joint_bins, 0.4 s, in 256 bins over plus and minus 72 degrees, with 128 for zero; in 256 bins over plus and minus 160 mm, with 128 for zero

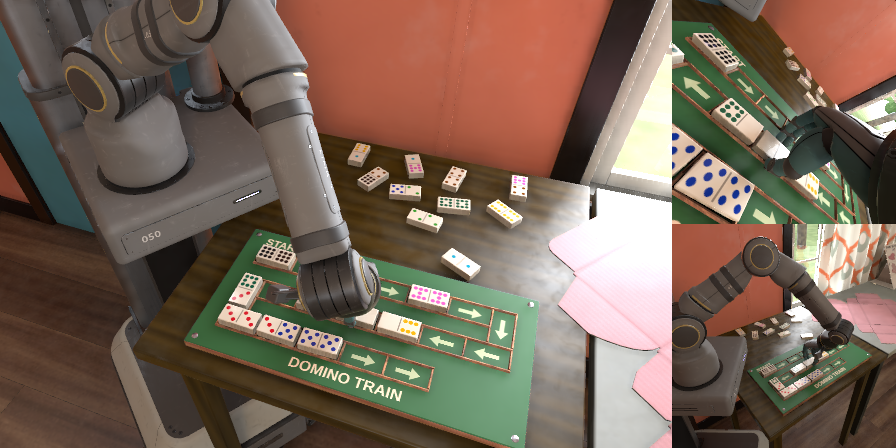R joints -30 50 -25 94 -124 -72 31, 419 158 33, 0 0 -100, -58 82 0, 28, tips 13 19 104, 18 59 106, 4 60 105. Torso joints 504. Base. Camera 768 -93 637, -60 37 -71, 54 84 -2

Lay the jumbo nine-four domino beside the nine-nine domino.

118 118 129 136 120 127 127 127 128 125 128 128 132 128 128 131 128 128 128 128 128
